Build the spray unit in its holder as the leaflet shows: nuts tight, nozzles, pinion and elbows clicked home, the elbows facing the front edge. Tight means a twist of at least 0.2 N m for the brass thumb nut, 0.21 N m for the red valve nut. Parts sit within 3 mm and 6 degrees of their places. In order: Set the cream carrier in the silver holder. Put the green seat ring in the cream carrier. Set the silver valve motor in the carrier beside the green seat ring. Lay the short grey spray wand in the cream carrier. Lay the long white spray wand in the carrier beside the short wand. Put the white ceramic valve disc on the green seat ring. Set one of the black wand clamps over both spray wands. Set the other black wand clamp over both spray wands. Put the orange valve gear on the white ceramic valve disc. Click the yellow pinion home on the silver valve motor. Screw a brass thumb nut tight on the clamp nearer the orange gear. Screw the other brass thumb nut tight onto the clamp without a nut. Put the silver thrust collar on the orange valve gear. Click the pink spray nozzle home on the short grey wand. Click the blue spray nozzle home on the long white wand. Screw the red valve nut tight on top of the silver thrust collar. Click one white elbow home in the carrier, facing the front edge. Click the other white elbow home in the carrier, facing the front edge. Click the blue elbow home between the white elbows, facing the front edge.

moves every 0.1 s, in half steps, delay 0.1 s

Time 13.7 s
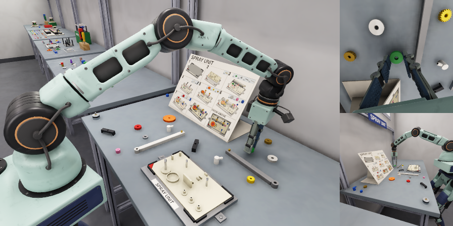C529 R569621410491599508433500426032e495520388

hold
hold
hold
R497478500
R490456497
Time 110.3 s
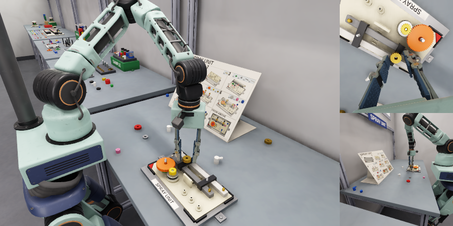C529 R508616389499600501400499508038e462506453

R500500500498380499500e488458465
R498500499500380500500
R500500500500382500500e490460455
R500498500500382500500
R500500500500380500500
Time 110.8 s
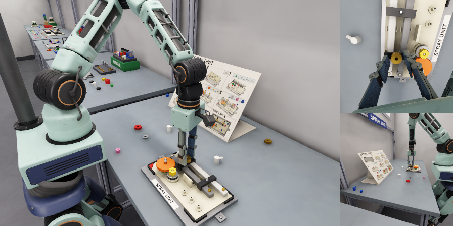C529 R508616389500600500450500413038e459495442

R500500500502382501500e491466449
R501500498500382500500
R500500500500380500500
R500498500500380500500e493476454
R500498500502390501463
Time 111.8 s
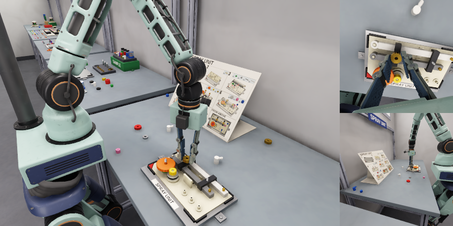C529 R508616389500600500586500449026e456483422

R500500500500508500500
R500500500500550500500
R500500500500596500500e507520541
R500500500500616500500
R499500502500620500500
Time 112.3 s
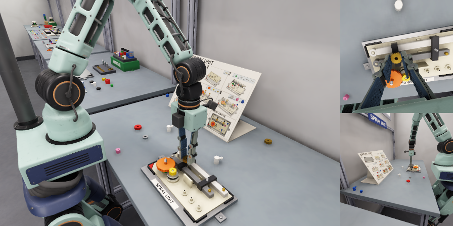C529 R508616389500600500552500415026e456484426

R500500500500620500500e509532555
R502500501500620500500
R502500501500620500500
R502500501500618500500e511542552
R502500501500620500500
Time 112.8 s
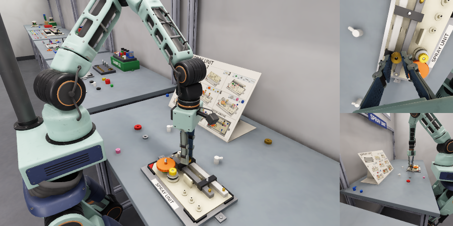C529 R508616389500600500446501416026e459493440

R502500501500620500500
R502500501500618500500e510546547
R502500501499620502500
R502500501499620502500
R499500502500620500500e507548537
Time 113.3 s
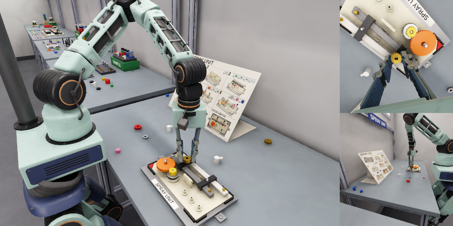C529 R508616389500600500401500512026e462505452

R499500502500618500500
R501500503499620502500
R502500501500620500500e509544527
R502500501500618500500
R501500503500620500500e508542520
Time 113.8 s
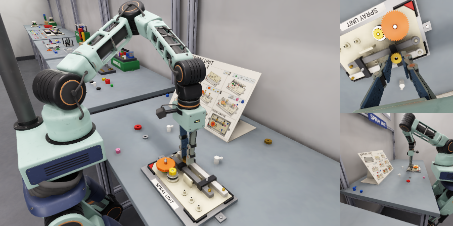C529 R508616389500600500467500594026e464517461

R499500502500620500500
R501500503500620500500e506540516
R501500503500612500500
R501500503500570500500
R501500503500526500500
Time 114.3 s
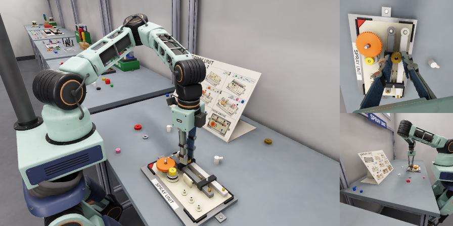C529 R508616388500600500566500575026e466528465

hold
hold
R501500503500500500512
hold
hold
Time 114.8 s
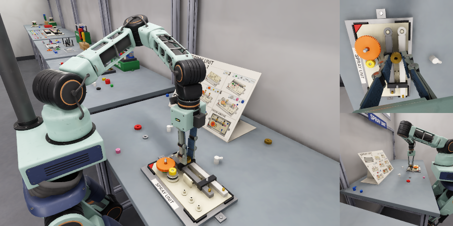C529 R508616389500600500570500572028e466529465

hold
R498500499500490500500
R498500499500450500500e500490496
R498500499500406500500
R501500498500386500500e495466487
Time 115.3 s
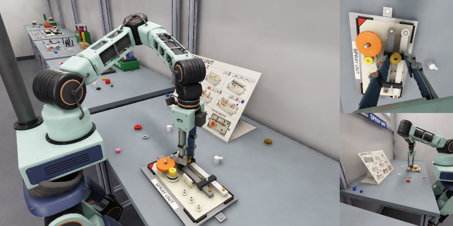C529 R508616389500600500549500587038e465527465

R500500500500380500500
R500500500500380500500e493462481
R500498500500380500500
R501500498500382500500e493460479
R501500498500382500500
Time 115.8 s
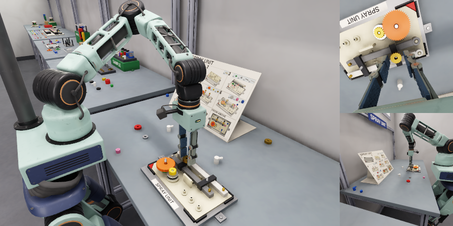C529 R508616389500600500443500582038e464517460

R500500500500380500500e491458473
R498498499500380500500
R498500499500382500500
R500500500500382500500e490456466
R500500500500382500500
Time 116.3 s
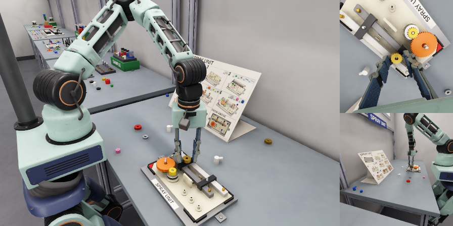C529 R508616389500600500401500485038e461504452

R500500500500380500500e491458460
R501500498500382500500
R500500500500380500500
R500498500500382500500e490462453
R498498499500380500500
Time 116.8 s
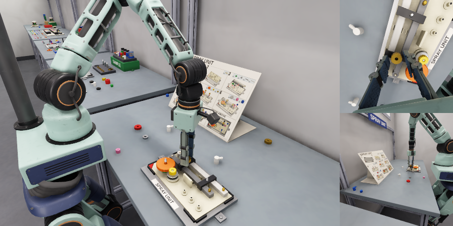C529 R508616389500600500471500404038e459493440

R500500500500380500500e490470453
R500500500500382500500
R500500500500382500500
R500500500500388500463e494480457
R500500500500430500500
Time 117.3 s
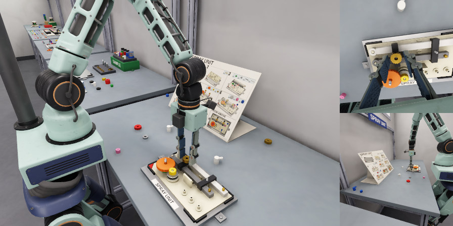C529 R508616389500600500566500424038e456484426

hold
hold
R501500498500500500500
hold
R501500498500510500500
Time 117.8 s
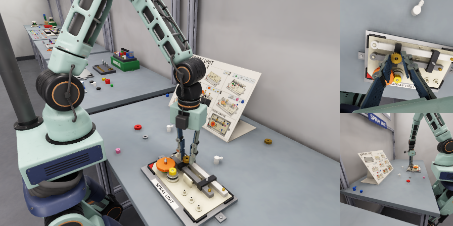C529 R508616389500600500586500449026e456483423

R500500500500550500500
R500500500500594500500
R500500500500616500500e509526551
R500500500500620500500
R500500500499620502500
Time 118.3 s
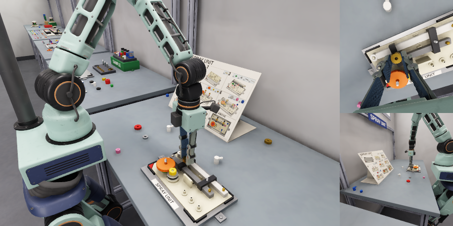C529 R508616389500600500532500405026e457486429

R500500500500618500500e511538554
R500500500500618500500
R500500500500620500500
R500500500500620500500e511544550
R500500500500618500500
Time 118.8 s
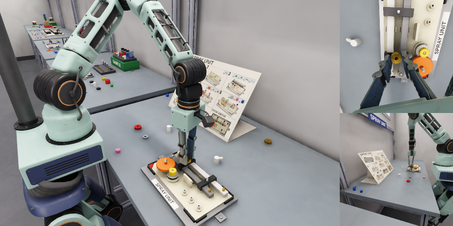C529 R508616389500600500428500430026e459496443

R502500501500618500500
R502500501499620502500e510548543
R502500501499618502500
R500500500500620500500e509550537
R500500500500620500500
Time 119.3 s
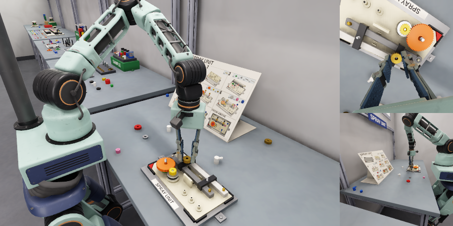C529 R508616389500600500406500534026e462508454

R500500500499620502500
R502500501499618502500e507544526
R501500503500618500500
R499500502500620500500e508542520
R499500502500620500500
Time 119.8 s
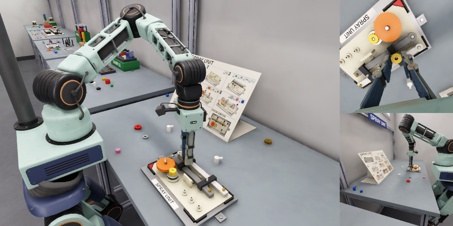C529 R508616388500600500489500599026e464520462

R500500500500620500500e508540515
R500500500500612500500
R500500500500570500500
hold
hold
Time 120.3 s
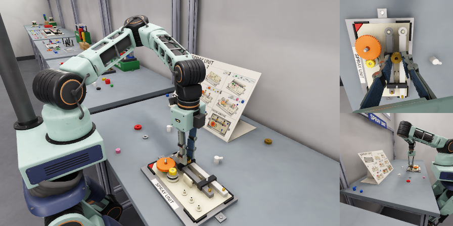C529 R508616388500600500569500572026e466529465

R502500501500500500500
hold
hold
R500500500500500500511
hold
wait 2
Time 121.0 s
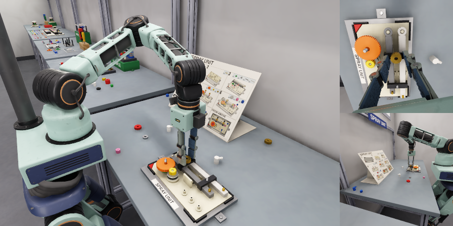C529 R508616389500600500570500572037e466529465

R500500500500492500500
R500500500500450500500e497490496
R500500500500406500500
R500500500500384500500e493464488
R500500500500380500500
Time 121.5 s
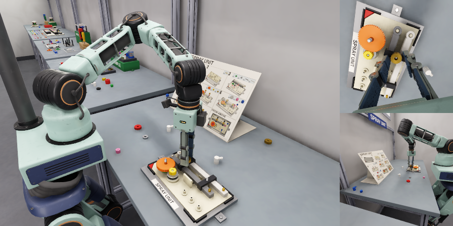C529 R508616389500600500529500596037e465526464

R500500500500380500500e494464484
R500498500500382500500
R500500500500380500500e492460480
R500500500500382500500
R500500500500380500500e490458475
